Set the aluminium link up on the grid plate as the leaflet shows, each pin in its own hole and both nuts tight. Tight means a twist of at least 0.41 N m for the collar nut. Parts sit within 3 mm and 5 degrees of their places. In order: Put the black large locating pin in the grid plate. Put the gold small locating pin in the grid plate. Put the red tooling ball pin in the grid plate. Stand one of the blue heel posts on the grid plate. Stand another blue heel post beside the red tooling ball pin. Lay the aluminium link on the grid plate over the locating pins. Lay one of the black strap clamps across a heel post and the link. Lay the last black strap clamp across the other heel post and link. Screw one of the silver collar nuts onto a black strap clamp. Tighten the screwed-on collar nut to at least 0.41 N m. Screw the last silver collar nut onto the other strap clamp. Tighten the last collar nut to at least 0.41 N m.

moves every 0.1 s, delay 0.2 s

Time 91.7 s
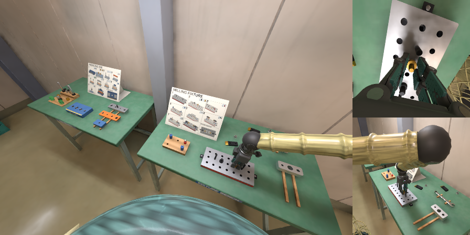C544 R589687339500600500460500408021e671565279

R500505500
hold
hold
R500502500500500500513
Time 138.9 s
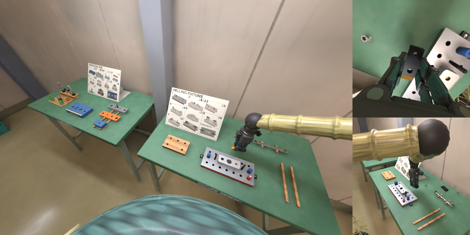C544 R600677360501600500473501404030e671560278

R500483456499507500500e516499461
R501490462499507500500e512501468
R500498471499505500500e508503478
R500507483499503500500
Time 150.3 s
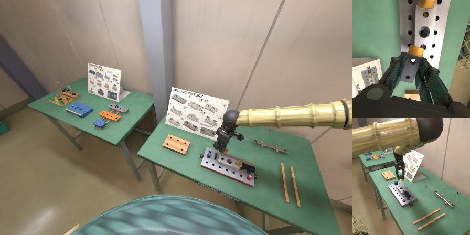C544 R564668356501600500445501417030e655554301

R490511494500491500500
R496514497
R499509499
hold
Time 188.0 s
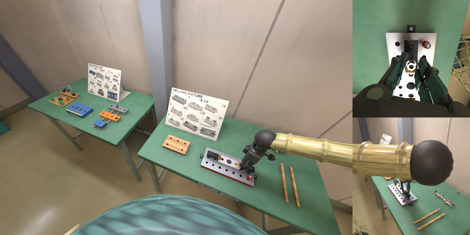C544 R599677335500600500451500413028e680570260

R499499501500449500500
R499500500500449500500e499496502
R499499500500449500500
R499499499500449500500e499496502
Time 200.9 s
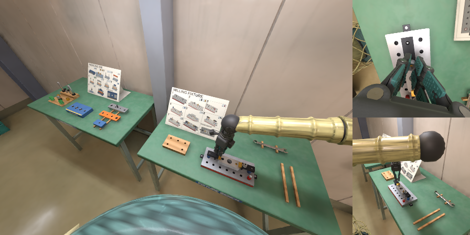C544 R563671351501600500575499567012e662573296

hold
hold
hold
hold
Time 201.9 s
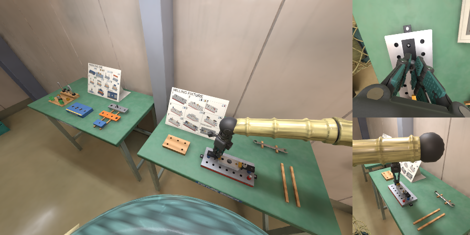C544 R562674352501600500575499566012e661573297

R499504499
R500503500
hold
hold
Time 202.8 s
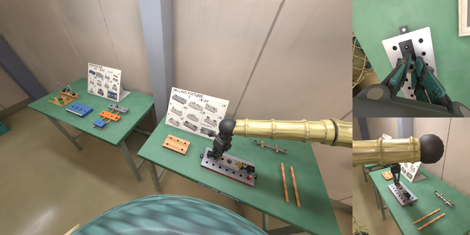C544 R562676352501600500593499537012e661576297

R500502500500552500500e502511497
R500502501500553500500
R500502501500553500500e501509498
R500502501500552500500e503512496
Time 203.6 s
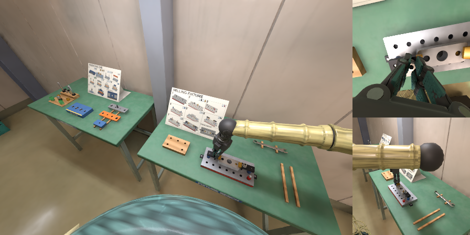C544 R562676352501600500537500407012e663583295

R500502501500553500500e502509497
R500502501500553500500e501512497
R500502501500552500500e501511497
R500502501500552500500e501511497
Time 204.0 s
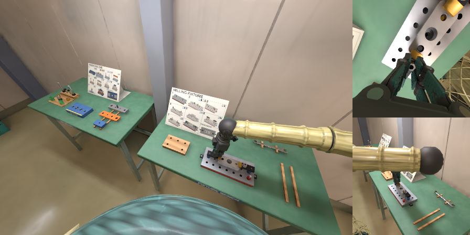C544 R562676352501600500469500405012e663587294

R500502501500553500500
R500502501500553500500e501510497
R501502501500553500500
R501502501500553500500e500512497
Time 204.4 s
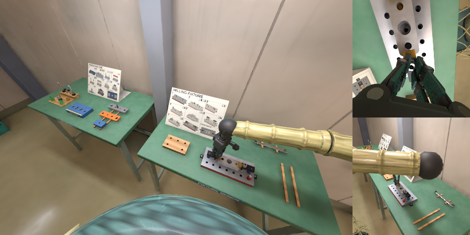C544 R562676352501600500411501454012e664591293

R501502501500552500500
R501502501501553500500e500510497
R500502501500553500500e500512497
R500501501500553500500e500512497
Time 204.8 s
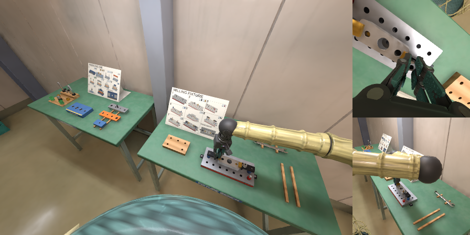C544 R562676351500600500405500531012e664594291

R501501501500552500500e499512497
R501501501500545500500
R501501501500535500515
R501501501500520499500e500505499
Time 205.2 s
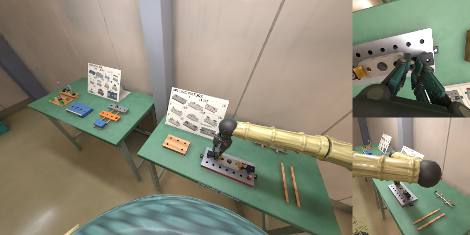C544 R562676351500600500454500589012e664599290

R501501501500504499500
R501501501500487500500
R501501501500472500500e500496501
R500501500500461500500
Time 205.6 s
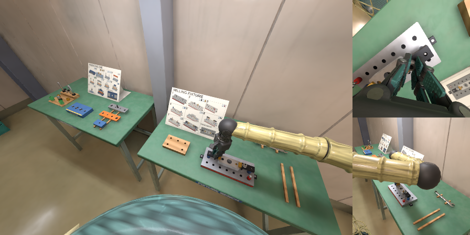C544 R562676352501600500473500596017e664599290

R499499500500453500500e500491503
R499499500500449500500
R499500499500449500500e499492503
R500499500500450500500
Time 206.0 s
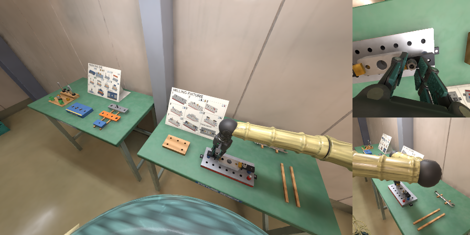C544 R562676352501600500422500562027e664595291

R500500500500449500500e499491503
R499499501500449500500e498492504
R499499500500449500500e498494503
R500499500500449500500
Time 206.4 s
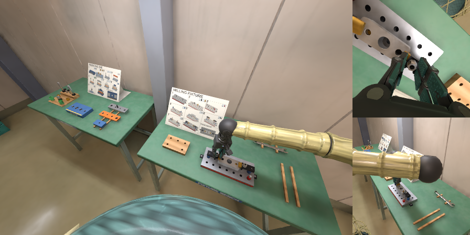C544 R562676352501600500401501490027e664592292

R500500500500449500500e500491502
R499500500500449500500
R500500499500449500500e499492502
R500499500500449500500e499492502
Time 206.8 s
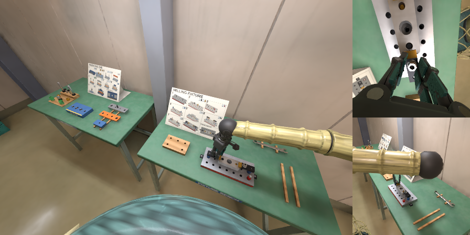C544 R562676352501600500444500417027e663588294

R499500500500448500500e498494503
R499500500500449500500
R500499500500449500500e499492502
R499499500500449500500
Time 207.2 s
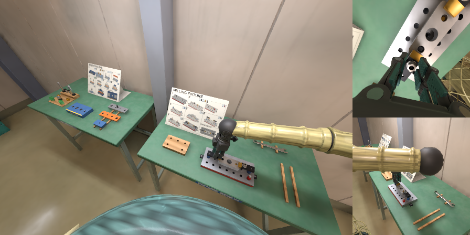C544 R562677352501600500510500400027e663584295

R499499500500449500500e498493503
R500499500500451500500
R500500499500458500500e499495501
R499499500500469500500
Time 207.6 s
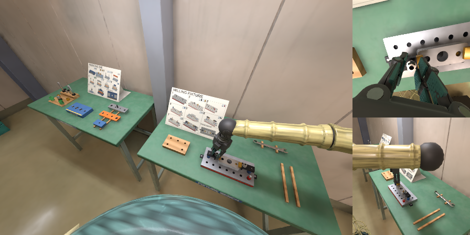C544 R562676352501600500576500436027e662580296

R499500500500484500500
hold
hold
R500500499500503500481
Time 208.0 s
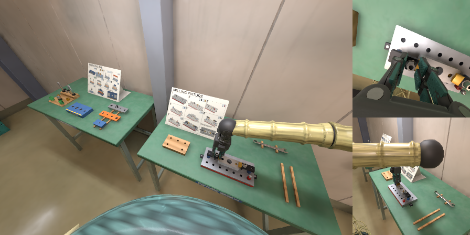C544 R562676352501600500595499469027e662579296

R500499499500508500500
R500499499500519500500e502505497
R500499500500532500500
R500499500500542500500e501507498
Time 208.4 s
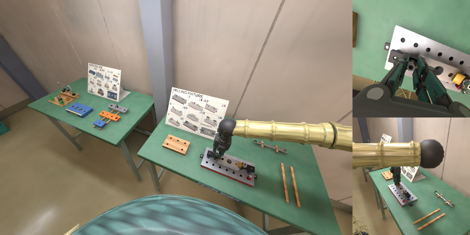C544 R562676351501600500592500460013e662580296

R500499500500548500500
R500499500500551500490e502508497
R500499500500551500500e501511497
R500499500500551500500
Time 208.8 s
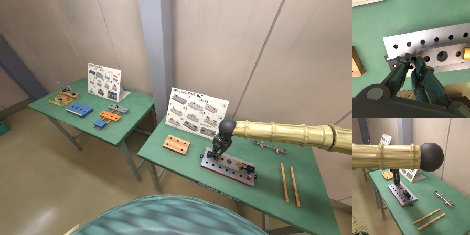C544 R562676351501600500548500412013e663583295

R500499500500551500500e501507498
R500499501500551500500e501511497
R501499501500551500500
R501499500500552500500e501508497
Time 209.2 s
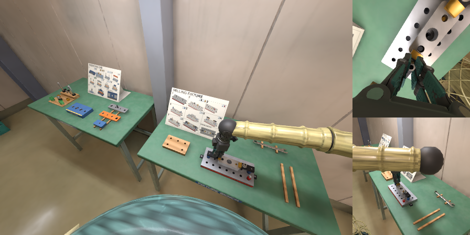C544 R562676351501600500473500404013e663587294

R501499500500551500500
R501499500500551500500e501508497
R501499501500551500500e501509497
R501499501500552500500e500511497
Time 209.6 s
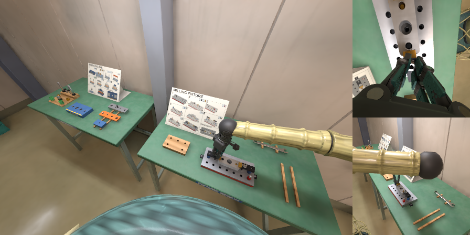C544 R562676351501600500413501451012e664591292

R501499500500551500500
R501499500500551500500e500509497
R501499500500551500500
R501499500501551500500e501509496
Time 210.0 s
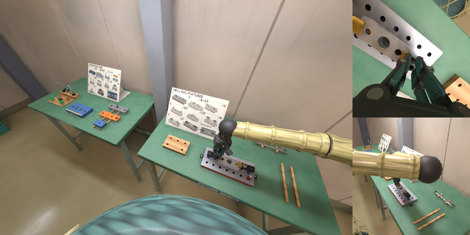C544 R562676351500600500404500526012e664595291

R501499500500551499500
R501499500500547500500e500509497
R501499500500541500515
R501499500500525499500
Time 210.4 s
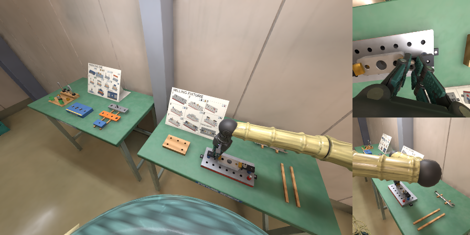C544 R562676351500600500449500586012e664599290

R501499500500507499500
R499500500500488500500e500501500
R499500500500473500500
R499500500500461500500e500494502
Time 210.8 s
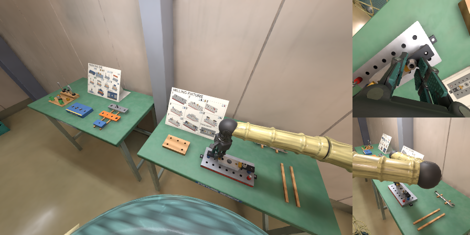C544 R562676351501600500474500597028e664599290

R499499500500453500500
R499500499500450500500e500492502
R499500500500450500500
R500500500500450500500e498493503
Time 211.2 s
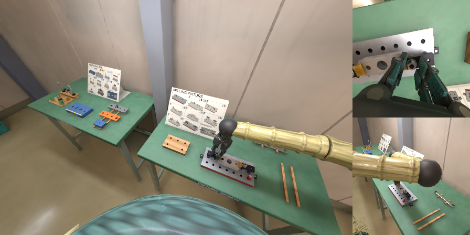C544 R562676351501600500423500564028e664595291

R500499501500449500500
R500500500500449500500e499490503
R500500500500449499500e499493503
R499500500500448500500
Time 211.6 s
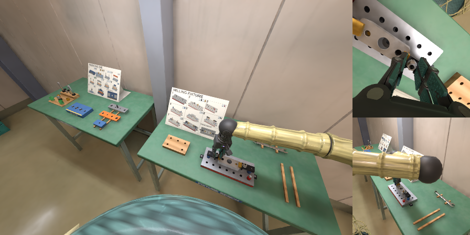C544 R562676352501600501402501482028e664591292

R499499500500449500500e499490503
R500499500500449500500e499492502
R500500499500449500500e500493501
R500499500500449500500e499492502
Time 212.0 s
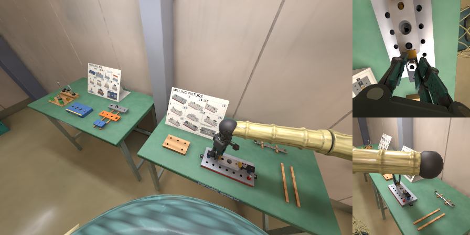C544 R562676351501600501435501424028e663587293

R499500500500449499500e499493503
R499499500500449499500
R499500500500449500500e498492503
R500499500500449500500e498494502
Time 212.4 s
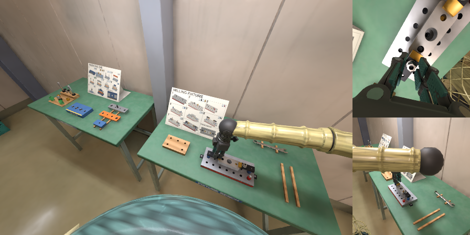C544 R562676352501600501508501400028e663583295

R500500500500449500500e500493501
R499500500500451500500e498492503
R499500500500457500500
R499499500500467500500e498495502
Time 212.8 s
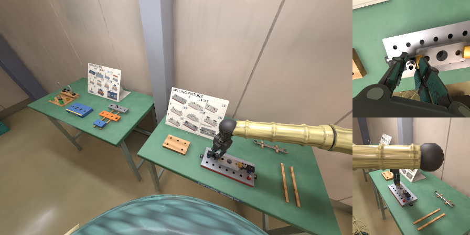C544 R562676352501600501575500434028e662581296

R500499500500483500500
hold
hold
hold
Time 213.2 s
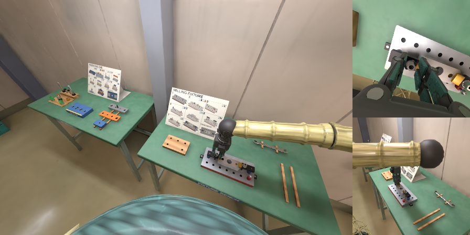C544 R562676352500600501595500469028e662579296

R499499499500503500481
R499499499500508500500
R500499500500519500500e500505499
R500500500500531500500
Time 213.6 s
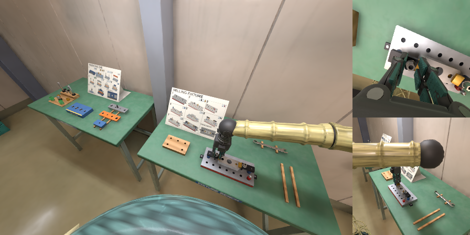C544 R562676351500600501593500463014e662579296

R500500500500542500500e500506499
R500500500500548500500e501508498
R500500500500551500500e502509497
R500500500500551500500e502509497
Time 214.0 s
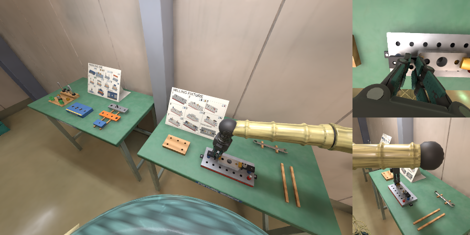C544 R562676351501600501564500423013e663582295

R500500501500551500500e501508498
R500500501500551500500e501508498
R500500501500552500500e502508497
R500500500500551500500e501510497
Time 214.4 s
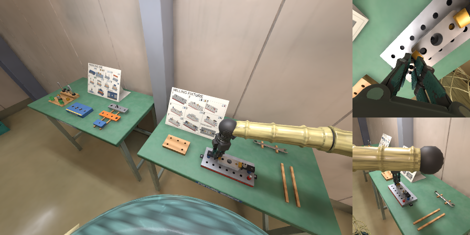C544 R562676351501600501492501400013e663586294

R500500500500551500500
R500500500500551500500e502508497
R500500500500551500500e502511496
R501500500500551500500
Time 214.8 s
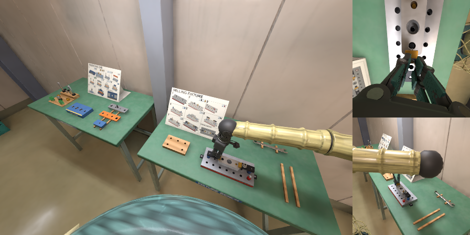C544 R562676351501600500418501443013e663589293

R501500500500551500500e501508497
R500500500500551500500e502510496
R500499500500551500500e502509496
R500499500500551500500e502508496
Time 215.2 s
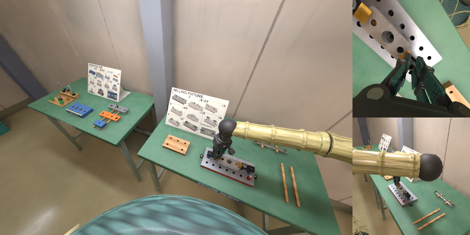C544 R562676351501600500400501507013e664593292

R500499500501551500500e501510496
R500499500501551500500
R501499500500547500500e500509497
R500499500500541500515
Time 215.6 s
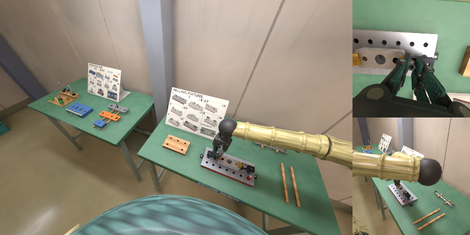C544 R562676351501600500434500575013e664597291

R500499500500525500500
R500499500500506500500
R500500500500488500500e500499500
R499500500500473500500
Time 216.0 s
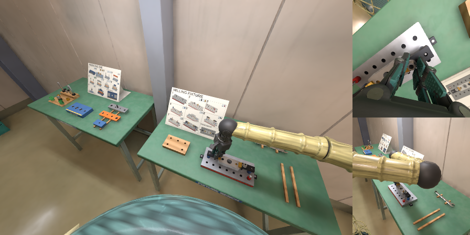C544 R562676351501600500476500597028e664599290

R499500500500462500500e500494502
R499500500500454500500e500494502
R500500500500450500500e500492502
R500499500500449500500e499491503
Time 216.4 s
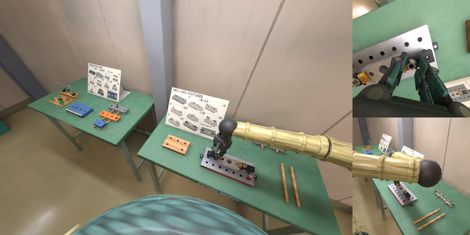C544 R562676351501600500430500571028e664597291

R500500500500449500500
R499500500500449500500e499491503
R499499500500449499500e499494503
R500500499500449499500
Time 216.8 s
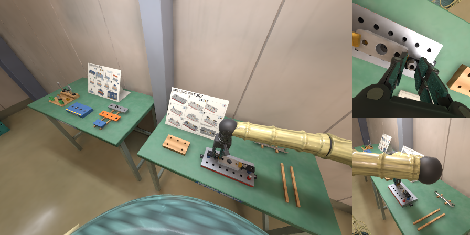C544 R562676352500600500400500501028e664592292

R500500500500449500500e499490503
R500499501500449500500e499493502
R500500500499449500500
R500500500500449500500e498491503
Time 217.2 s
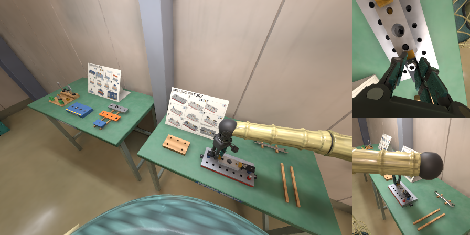C544 R562676352501600501422501438028e663589293

R499499500500449500500e499494502
R499500499500449500500
R499500500500449500500e499490503
R499499500500449500500e499493502
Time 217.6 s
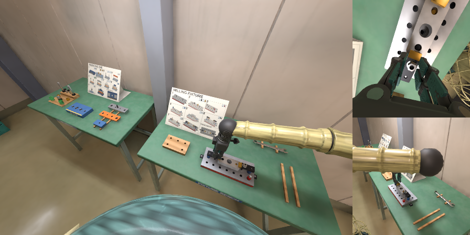C544 R562676352501600500488500401028e663585294

R499499500500449500500e499492502
R500499500500449500500e498490503
R500500500500451500500e498492503
R499500500500457500500e499495501
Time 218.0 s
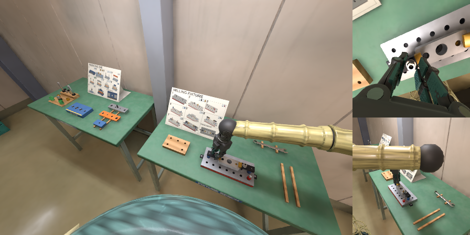C544 R562676352501600500569500427028e662581296

R499499500500467500500
R500500500500482500500
hold
R500499500
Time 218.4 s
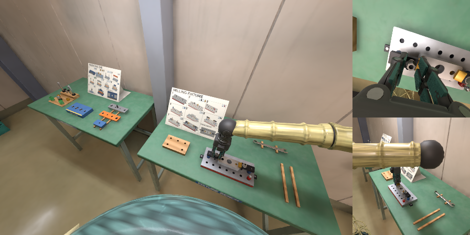C544 R562677352501600500594500467028e662579296

hold
R499499500500501500480
R499499500500504500500
R499499500500510500500e502504500
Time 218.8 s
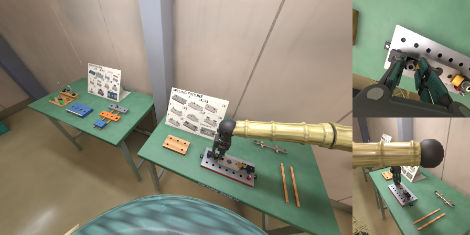C544 R562676352500600500595500468028e662579296

R500500500500522500500
R500500500500534500500e501507498
R500500500500543499500
R500500500500549500500e501507498
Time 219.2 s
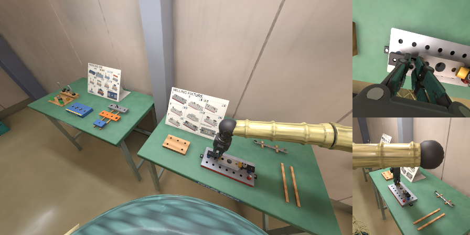C544 R562676351500600500580500440013e662580296

R500500500500551500500e503510496
R500500500500551500500e502509497
R500500501500552500500e502509497
R500500501500552500500e501508498
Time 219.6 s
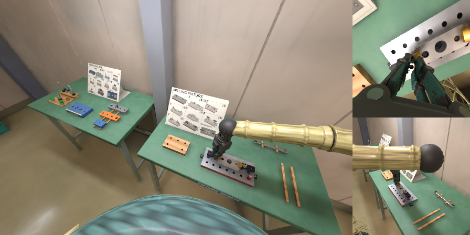C544 R562676351501600500517500401013e663584295

R500500501500551500500e500510498
R500500501500551500500
R500500501500551500500e502507497
R500500501500551500500e503509496
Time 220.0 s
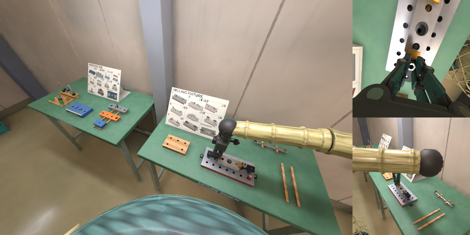C544 R562676351501600500435501424013e663588294

R500500500500551500500e501510497
R500500500500551500500e501509497
R500500500500551500500e501508497
R500500500500551500500e500511497
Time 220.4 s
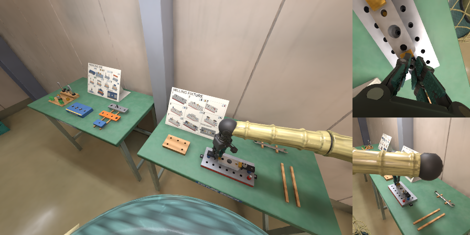C544 R562676351501600500400501492013e664591292

R500500500500551500500
R500499500500551500500e500510497
R500500500500551500500
R500499500500551500500e500510497
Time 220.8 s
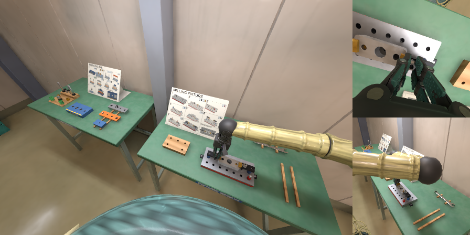C544 R562676351501600500418500557013e664596291

R500499500500546500500
R500499500501538500515e499508498
R500499500500521500500
R500500500500503500500
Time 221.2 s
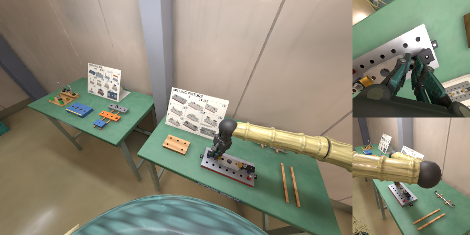C544 R562676351500600500476500597021e664599290

R500501500500485499500
R499500500500471499500e501493502
R499499500500460500500e500493502
R499500500500452500500e500493502
